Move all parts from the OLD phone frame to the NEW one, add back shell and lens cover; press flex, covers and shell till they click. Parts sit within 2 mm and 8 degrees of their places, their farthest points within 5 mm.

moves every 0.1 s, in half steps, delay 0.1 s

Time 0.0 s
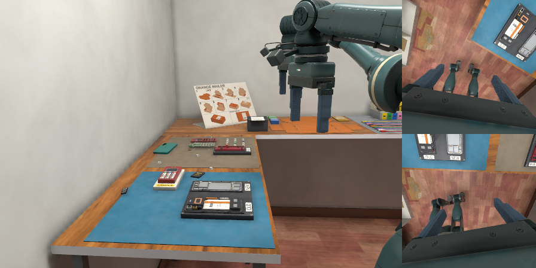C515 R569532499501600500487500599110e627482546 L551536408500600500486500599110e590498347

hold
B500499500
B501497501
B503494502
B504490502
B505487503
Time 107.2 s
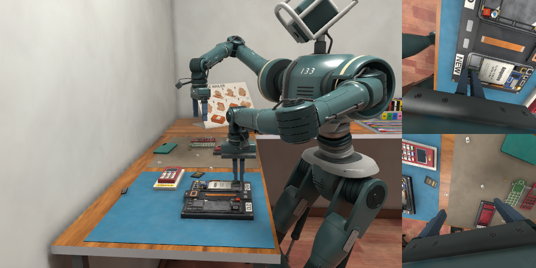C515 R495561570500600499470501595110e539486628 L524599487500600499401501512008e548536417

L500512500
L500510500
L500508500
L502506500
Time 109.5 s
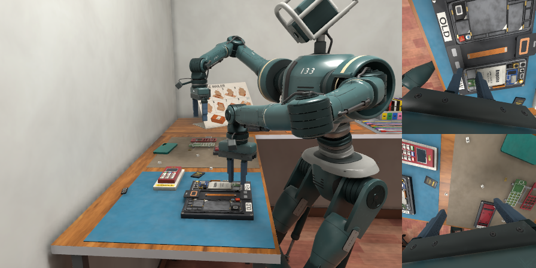C515 R495561570500600499470501595110e539486628 L521596475498600496417500555031e553532411

L488498446496560504500
L488498448498560504500
L486500448498558504500e534484470
L488502448498558504500
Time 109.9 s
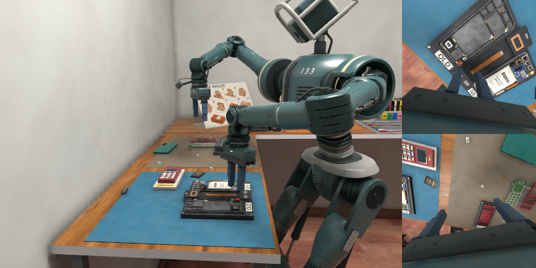C515 R495561570500600499470501595110e539486628 L519596465494600496444500583031e560529403

L488504448498560504500
L488506448498558504500
L489508452500552504500
L490508461500546504500
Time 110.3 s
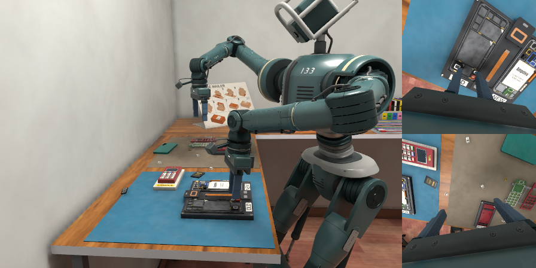C515 R495561570500600499470501595110e538486628 L516597452489599499490500600031e568527397

L493508473500532504500
L496508483500520502500
L497506492
L498506498
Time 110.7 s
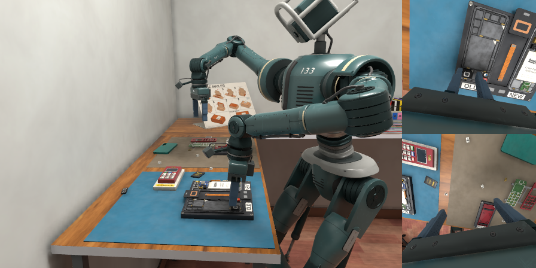C515 R495561570500600499470501595110e538486628 L514598447487599501512500599031e573528394

hold
hold
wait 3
L500504500500502500500
L500510500
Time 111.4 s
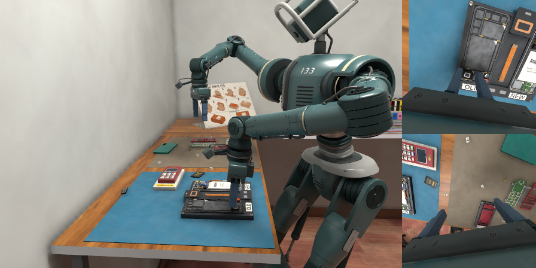C515 R495561570500600499470501595110e538486628 L514599447487599501512500599031e573528394

L500512500
L500512500
L500508500
L500506500
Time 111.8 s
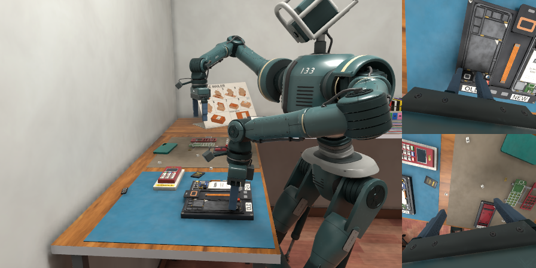C515 R495561570500600500470501595110e538486628 L514601447487599501513500599031e573529394

hold
hold
L500500500500500500497
hold
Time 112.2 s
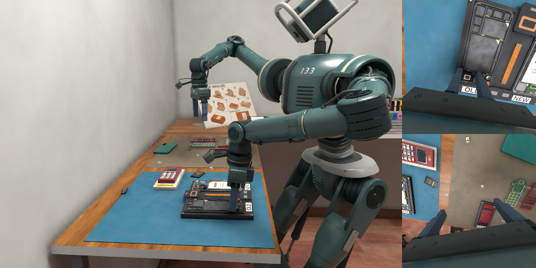C515 R495561570500600500470501595110e538486628 L514602447487599501513500599031e573529394

L500500500500500500497
hold
L500500500500500500497
hold
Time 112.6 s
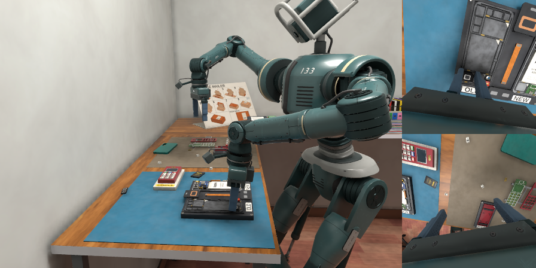C515 R495561570500600499470501595110e538486628 L514602447487599501513500599026e573529394

hold
L500500500500500500497
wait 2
L500486500
L502474502
L503474512
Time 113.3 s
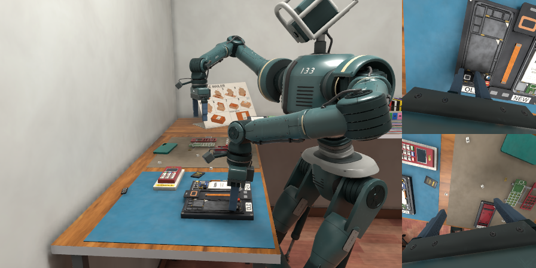C515 R495561570500600499470501595110e538486628 L514602447488599501513500599024e573529394

L503480525
L505486547
L508490569
L512494588e443496540
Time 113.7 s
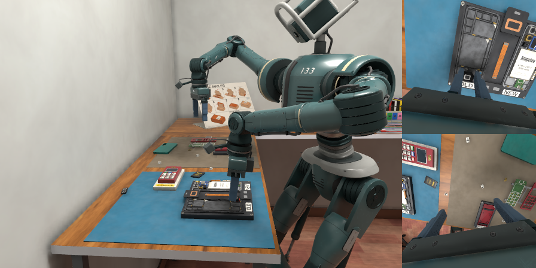C515 R495561570500600500470501595110e538486628 L515597451487599501512500599024e570527396

L515498598
L513502594
L511506580
L508512555
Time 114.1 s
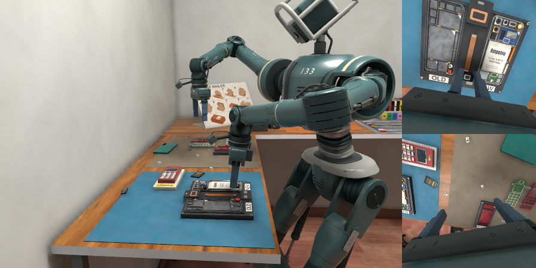C515 R495561570500600500470501595110e539487628 L518596473487599501513501599024e557528406

L504516535
L502514514
L502508504
hold
